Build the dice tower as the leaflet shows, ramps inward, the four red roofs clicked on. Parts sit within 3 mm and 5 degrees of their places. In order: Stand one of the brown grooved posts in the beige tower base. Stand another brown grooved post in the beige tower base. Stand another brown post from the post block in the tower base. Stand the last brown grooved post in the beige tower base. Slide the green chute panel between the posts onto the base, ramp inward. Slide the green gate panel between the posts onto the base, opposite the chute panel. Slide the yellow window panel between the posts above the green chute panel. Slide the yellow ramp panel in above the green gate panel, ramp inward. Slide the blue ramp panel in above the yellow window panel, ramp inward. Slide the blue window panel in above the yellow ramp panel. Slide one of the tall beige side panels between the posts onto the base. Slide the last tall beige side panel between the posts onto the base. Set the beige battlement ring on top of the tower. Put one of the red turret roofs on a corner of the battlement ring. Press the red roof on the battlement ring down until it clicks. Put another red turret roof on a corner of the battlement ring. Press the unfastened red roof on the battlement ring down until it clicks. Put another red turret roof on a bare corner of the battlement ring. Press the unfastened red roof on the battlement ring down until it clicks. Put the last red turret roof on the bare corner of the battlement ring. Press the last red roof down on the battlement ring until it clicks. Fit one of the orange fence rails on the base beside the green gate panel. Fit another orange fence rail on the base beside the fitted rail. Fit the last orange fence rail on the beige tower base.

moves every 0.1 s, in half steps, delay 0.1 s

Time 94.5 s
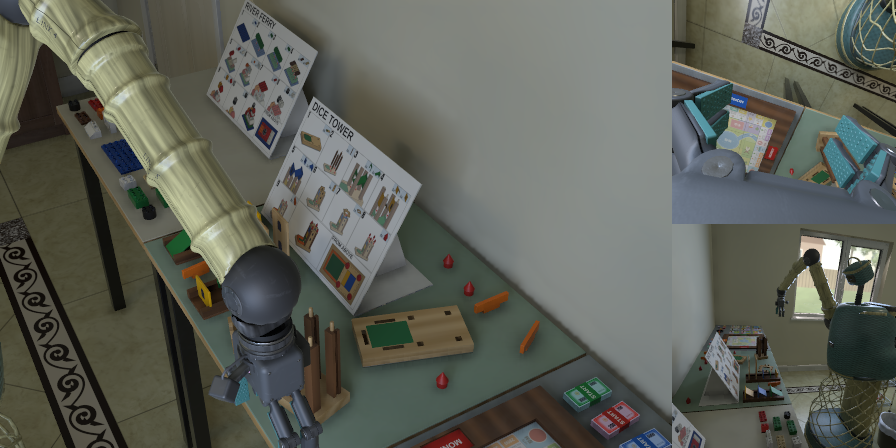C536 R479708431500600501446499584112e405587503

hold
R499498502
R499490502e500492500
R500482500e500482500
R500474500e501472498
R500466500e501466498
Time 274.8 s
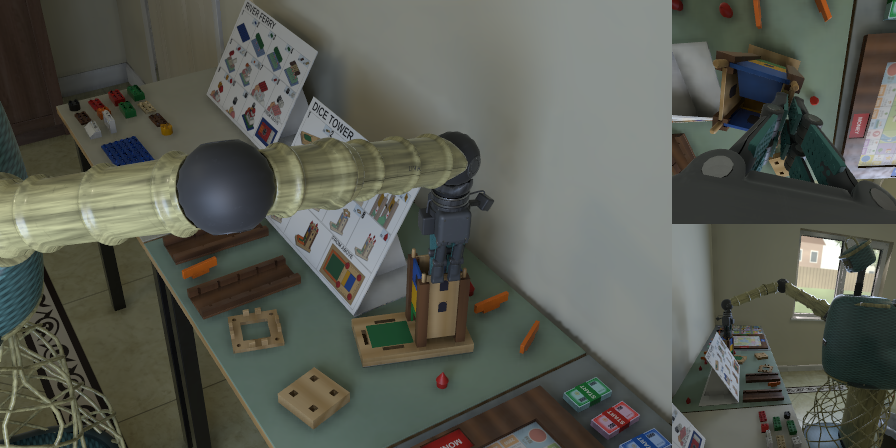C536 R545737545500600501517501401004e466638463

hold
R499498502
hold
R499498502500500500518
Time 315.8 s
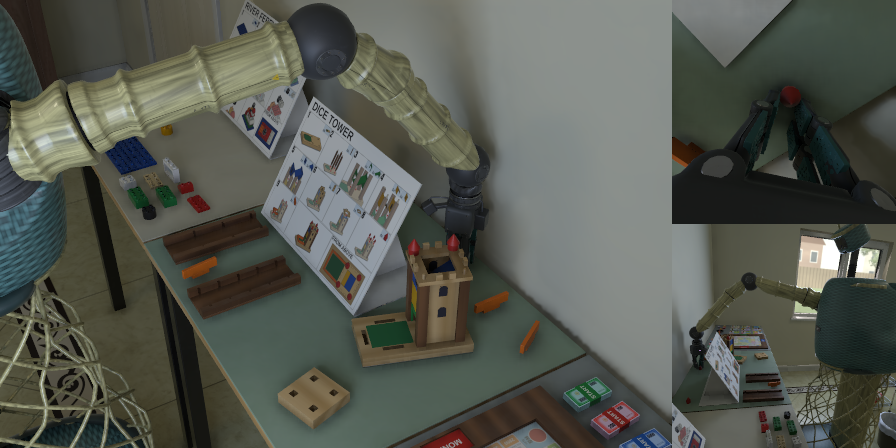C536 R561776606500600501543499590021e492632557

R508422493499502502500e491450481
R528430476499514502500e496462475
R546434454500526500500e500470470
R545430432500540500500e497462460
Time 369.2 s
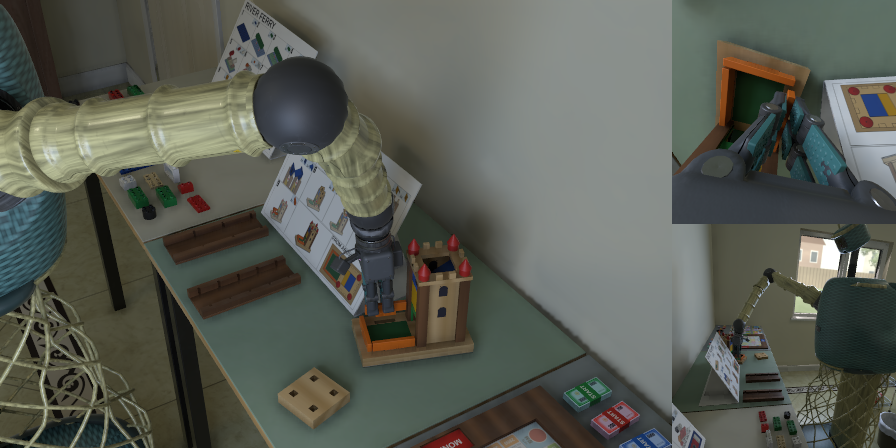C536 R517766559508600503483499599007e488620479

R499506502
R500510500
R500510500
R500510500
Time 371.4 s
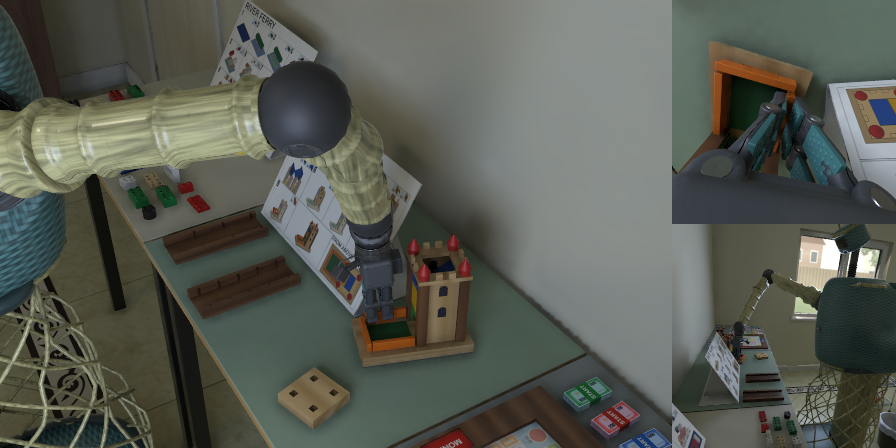C536 R517771558508600503484499599007e490622481

R502516501
hold
hold
hold
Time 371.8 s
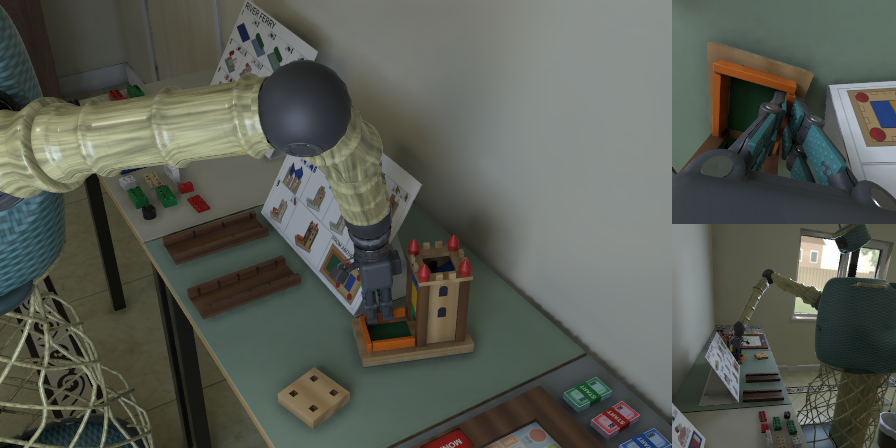C536 R516771558509600503484499599008e490623482

hold
R502498501
R502484501
R502474501
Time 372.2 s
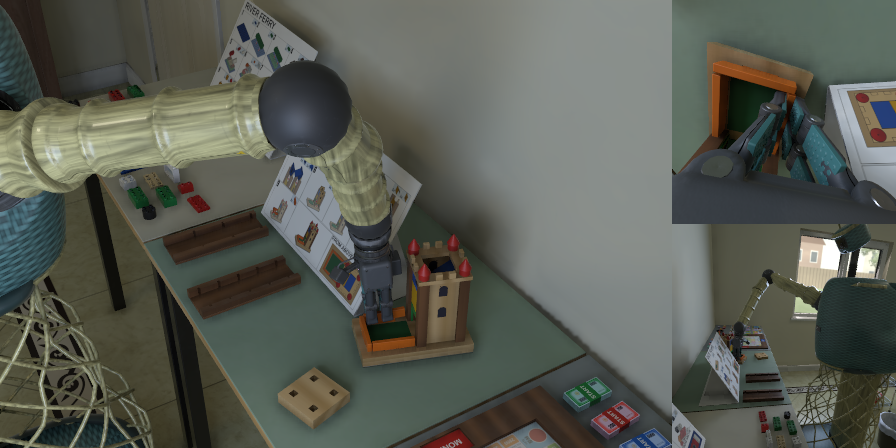C536 R517771558508600503484499599007e490623482

R499472502e492490487
R497484500
R500496500
hold
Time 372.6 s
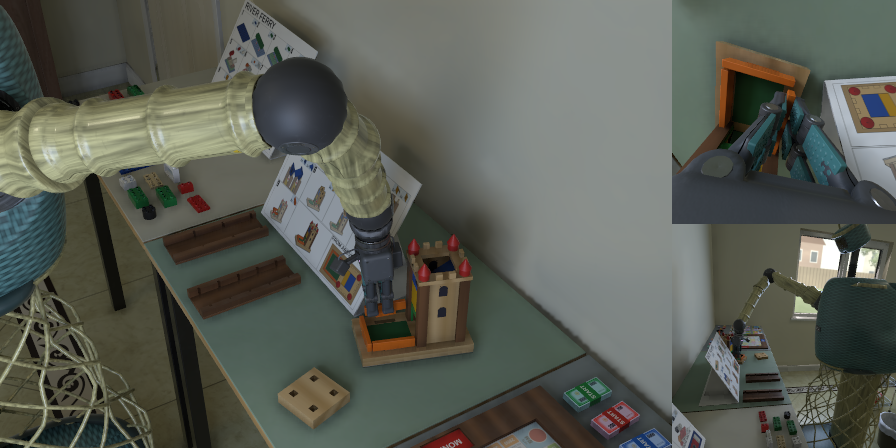C536 R517767559508600503484498599007e489620480

hold
hold
hold
hold
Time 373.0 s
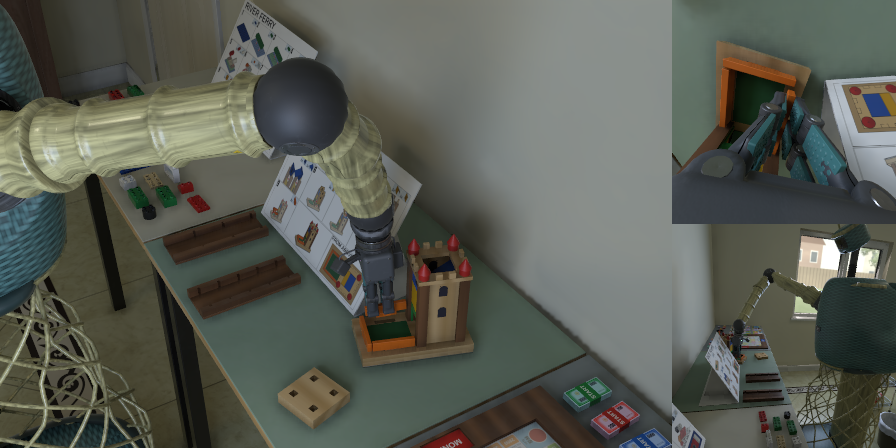C536 R517767558508600503484498599007e489620480

R498500499
hold
hold
hold
hold
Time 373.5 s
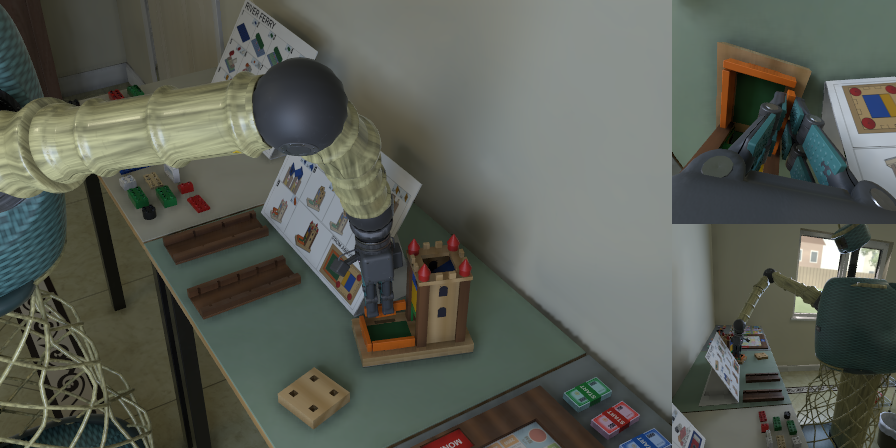C536 R517767558508600503484498599007e488620479

R499504502
R499508502
R497508500
R498508499
R498508499
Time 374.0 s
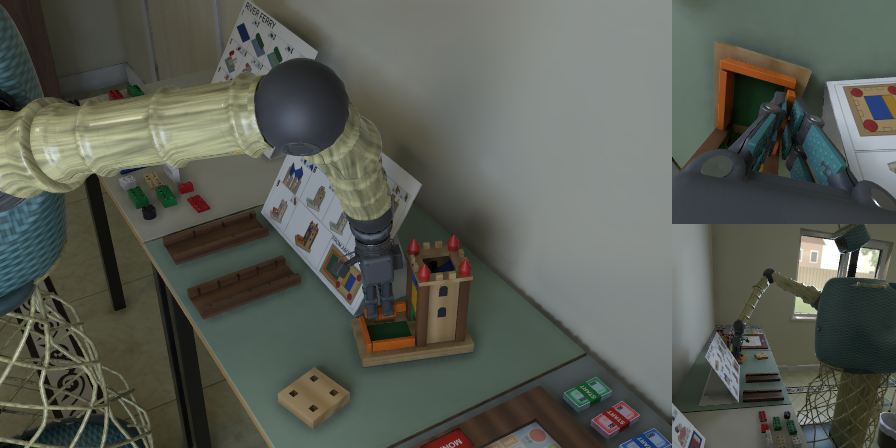C536 R517768558508600503484498599007e489621480

R497508500
R499508502
R500508500
R500508500
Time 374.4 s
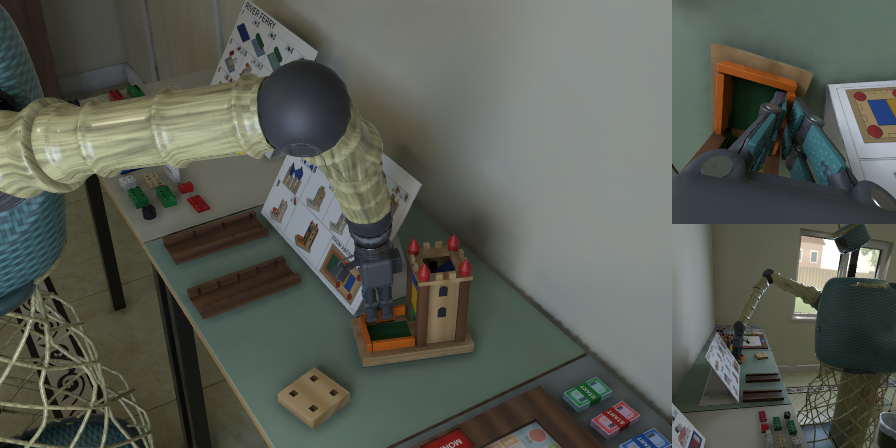C536 R516770558508600503484499599007e490622481

R500508500
R500510500
R500508500
R500508500
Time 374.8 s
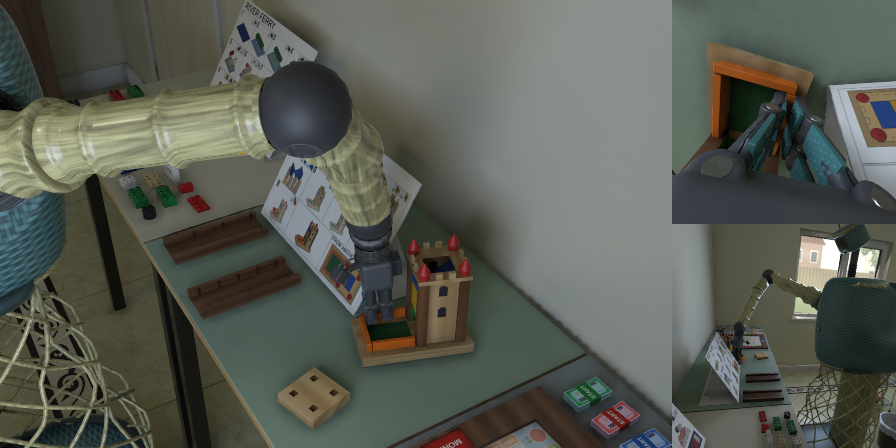C536 R516772558508600503484498599007e490623482

hold
hold
R500498500500500500500
hold
hold
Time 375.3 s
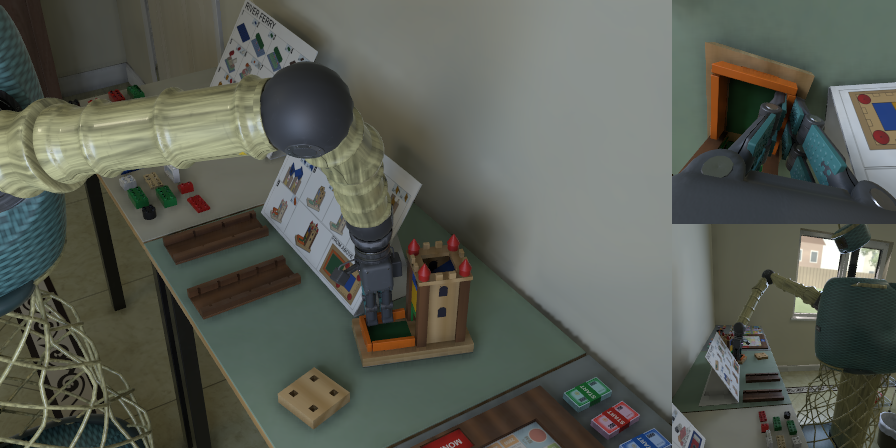C536 R516772558508600503484498599007e490623482

hold
R499500502500500500524
hold
hold
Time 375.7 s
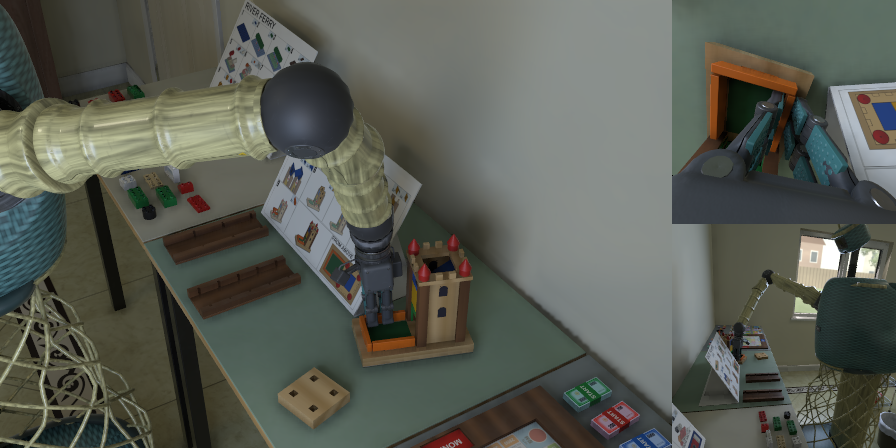C536 R516772558507600503484498599014e490623482

hold
R498494499
R498482499498502499500
R498458503
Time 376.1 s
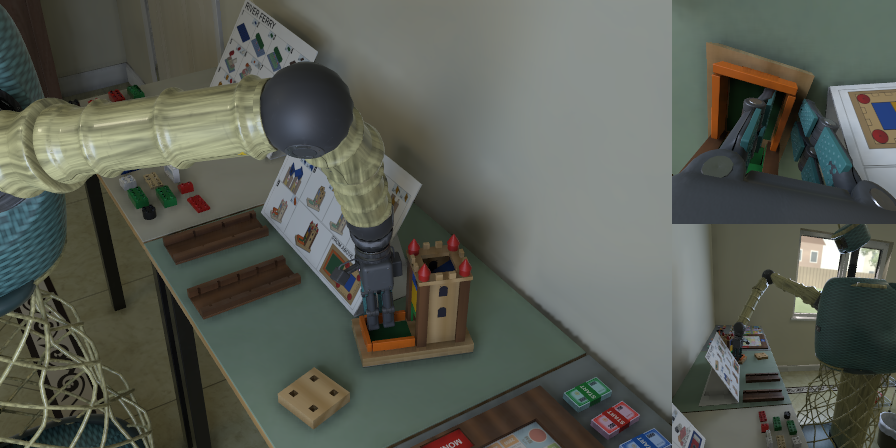C536 R516772558507600503484498599032e490623482

R496422512e478460476
R490396520499500502500e471450469
R486386532499500504500e471446481
R482386544498500506500e475446494
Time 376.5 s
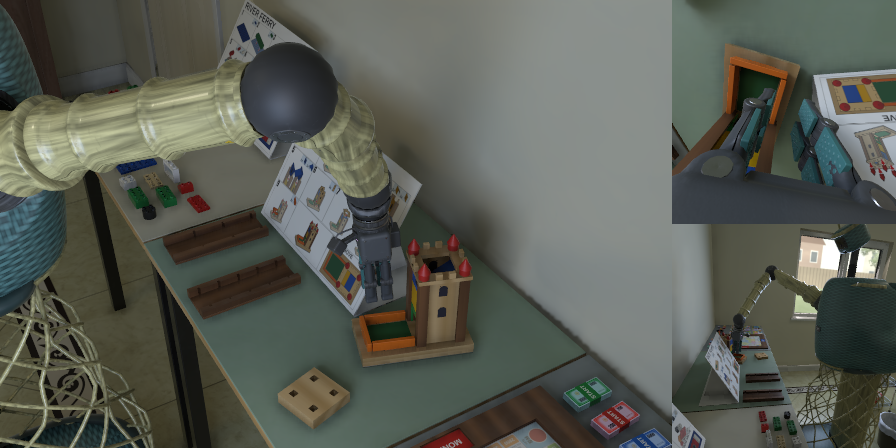C536 R515757560508600502485499599032e486615477

R479388552498500506500e476448505
R478388556498498506500e479448512
R476390559498500506500e481450519
R475394564498500506500e484454525
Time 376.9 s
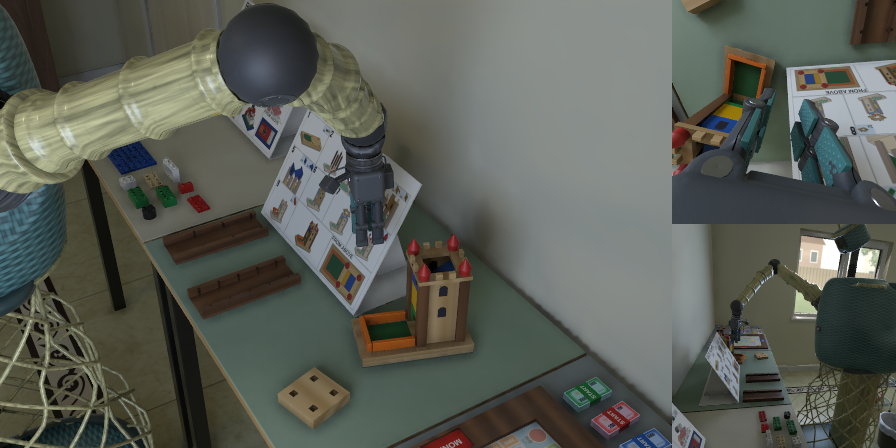C536 R511729572503600502484499599032e480603478

R474400565e484456528
R476410559499500504500e485460527
R481430546e488470523
R489456529e494484515
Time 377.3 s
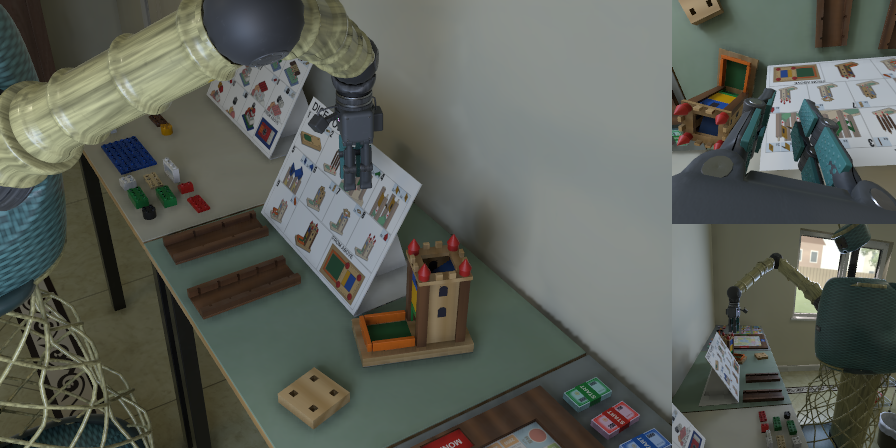C536 R505708585501600501484499599032e476593483

R495482514
hold
hold
hold
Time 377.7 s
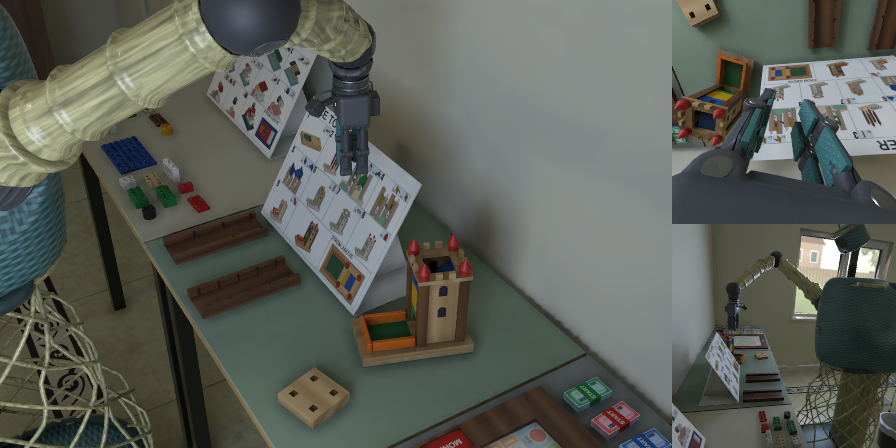C536 R504704588500600501484499599032e475590485

hold
hold
hold
hold
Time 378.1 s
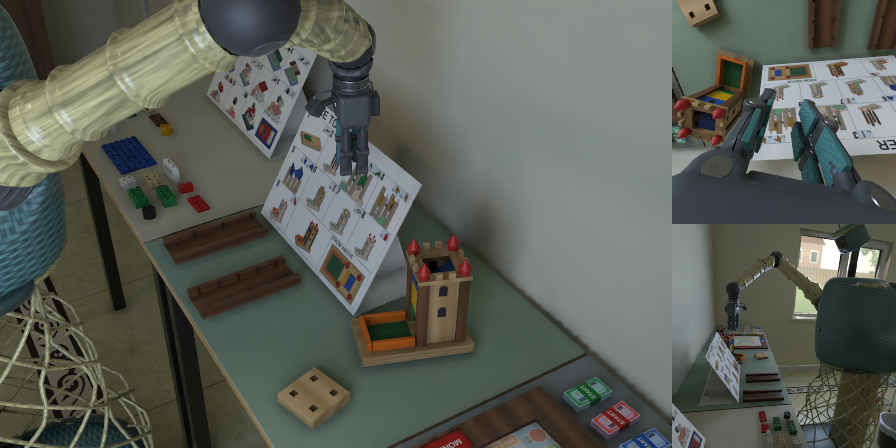C536 R504704588500600501484499599032e476590485

hold
hold
hold
hold
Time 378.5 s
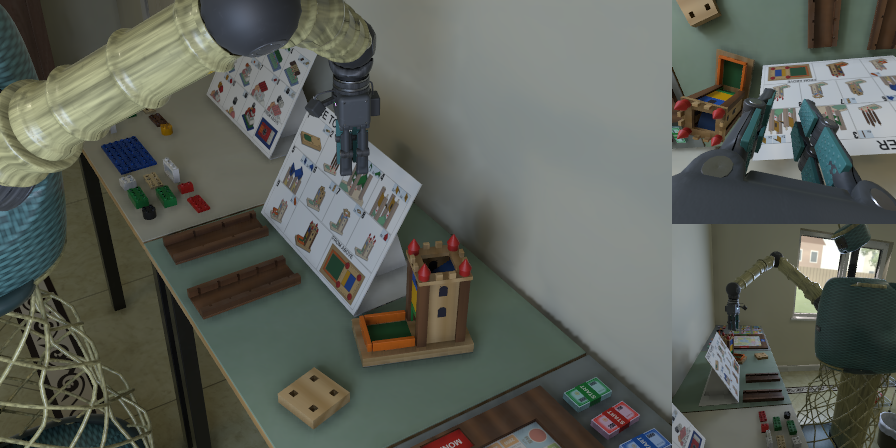C536 R504704588500600501484499599032e476591485

done
